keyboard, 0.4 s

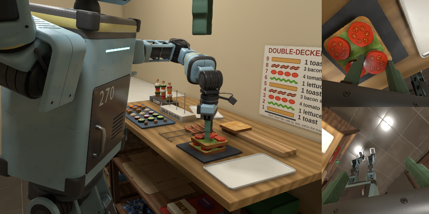R 71 -10 486, 0 100 0, -23 0 -97, 110. L 181 371 1012, 0 100 -1, -32 -1 -95, 42. Base. Camera 457, 0 25 97, 100 0 0

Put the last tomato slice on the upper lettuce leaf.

L> d1 f15 x1
